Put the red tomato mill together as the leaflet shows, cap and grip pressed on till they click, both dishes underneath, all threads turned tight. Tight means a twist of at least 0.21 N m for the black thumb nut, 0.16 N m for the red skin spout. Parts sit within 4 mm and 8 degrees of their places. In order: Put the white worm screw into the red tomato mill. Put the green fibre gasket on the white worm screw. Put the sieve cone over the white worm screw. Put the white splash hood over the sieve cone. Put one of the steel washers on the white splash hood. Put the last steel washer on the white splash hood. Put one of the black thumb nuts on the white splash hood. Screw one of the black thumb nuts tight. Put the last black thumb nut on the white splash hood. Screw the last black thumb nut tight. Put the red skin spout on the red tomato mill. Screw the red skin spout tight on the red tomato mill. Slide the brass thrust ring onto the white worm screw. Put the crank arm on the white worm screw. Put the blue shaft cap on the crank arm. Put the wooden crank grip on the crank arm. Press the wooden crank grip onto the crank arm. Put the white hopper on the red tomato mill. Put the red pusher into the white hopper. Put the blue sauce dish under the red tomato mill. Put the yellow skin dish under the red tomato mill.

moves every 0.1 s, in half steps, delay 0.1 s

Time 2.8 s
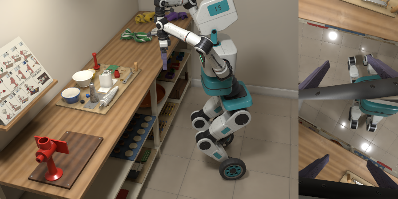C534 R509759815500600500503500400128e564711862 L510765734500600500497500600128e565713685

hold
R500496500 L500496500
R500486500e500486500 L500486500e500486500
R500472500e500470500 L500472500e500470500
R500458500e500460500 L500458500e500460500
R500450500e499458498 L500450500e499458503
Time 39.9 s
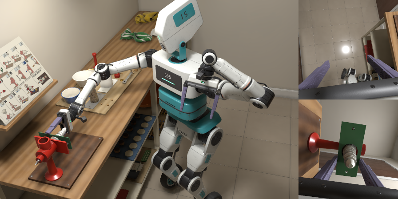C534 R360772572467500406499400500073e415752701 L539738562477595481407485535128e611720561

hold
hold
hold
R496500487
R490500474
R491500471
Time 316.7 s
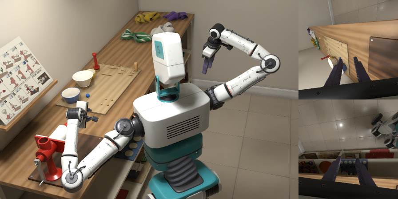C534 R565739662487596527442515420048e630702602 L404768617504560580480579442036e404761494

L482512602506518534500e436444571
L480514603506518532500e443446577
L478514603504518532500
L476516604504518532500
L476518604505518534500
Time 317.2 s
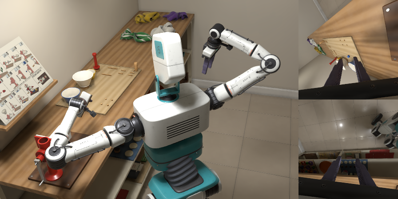C534 R565739662487596527442515420048e630702602 L398770645500557582447569452036e387746515

L474518603503518535500
L474518603502516533500
L474522603502516533500e486470595
L474524603503516535500e494472599
L473522605503516537500e500480599
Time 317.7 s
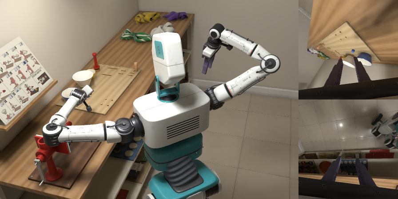C534 R565739662487596527442515420048e630702602 L392774673497554584420549465036e379737541

L473528605501516535500e506486599
L472530603501516535500e513492599
L472532603501516535500e519498601
L474536603501514535500e526506603
L476544602500512534500e535512602
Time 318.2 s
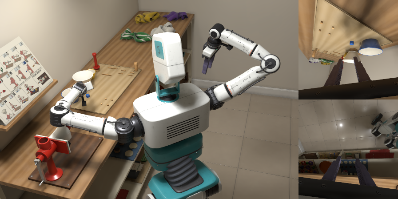C534 R565739661487596527442515420048e630702602 L385780702492552585404520479036e382733568

L477550600501512529500e543516602
L480558588501508523500e545532595
L485570572500504513500
L489574550
L491566530
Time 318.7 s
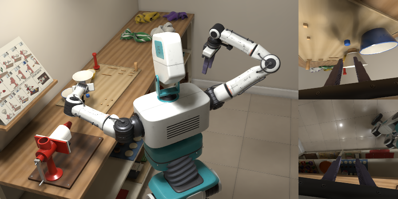C534 R565739662487596527442515420048e630701602 L380794725490550586401501488036e392739593

L494548514501498502500
L497524505
hold
L498504501
hold
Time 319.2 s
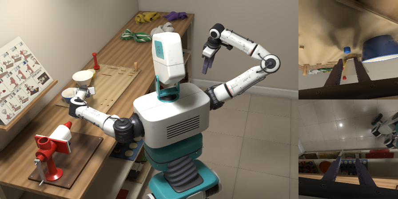C534 R565739661487596527442515420048e630702602 L379801728489549586401500487036e396745598

hold
L499520504
L499536509498502501500
L498544513
L495538512
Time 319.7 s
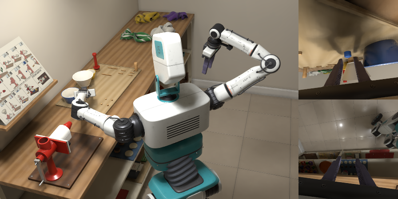C534 R565739662487596527442514420048e630702602 L379807729489550586401500488036e398749600

L498524507
hold
hold
L500500500500498500464
hold
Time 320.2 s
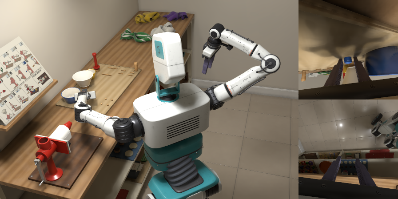C534 R565739661487596527442515420048e630702602 L379811730489550586401500487036e400755602

L500500500500500500500
hold
hold
hold
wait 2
L500478500
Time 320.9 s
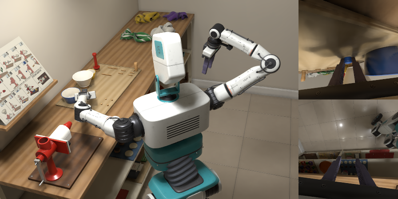C534 R565739662487596527442514420048e630702602 L379811730489550586401500487024e400755602

L503452495
L506434473499500498500
L511430448500498494500e451432444
L511434427501492485500e442452416
L509438415505488477500e441474401
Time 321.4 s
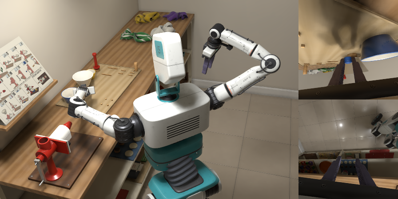C534 R566739662487596527442514420048e630702602 L380798725489550586401501486024e394743595

L504440408506486473500e448486395
L499444406507484468500e458490394
L493446406507482468500
L489452405505482469500
L484452404505480469500
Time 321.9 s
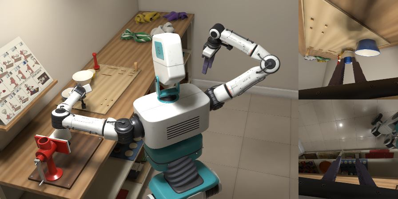C534 R565739662487596527442514420048e630702602 L380782700488548587408527473024e381739567

L482456403507480468500
L478456404507480470500
L474458403505480471500
L471460402505480471500
L471462402505480471500
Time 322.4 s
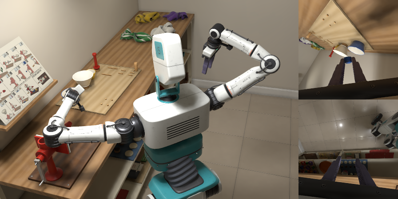C534 R565739662487596526442514420048e630702602 L375770674484546587426553459024e379741540

L469464403505478471500
L465466402505478471500
L464468400505478471500
L464470400505478471500
L462472401505478471500
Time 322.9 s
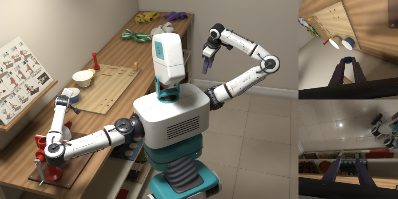C534 R565739662487596526442514420048e630702602 L367761649479546587450571451024e386746515

L462476401504478472500
L462478399504478472500e541532449
L463478396504478472500
L463482396504478472500
L463488396502478472500
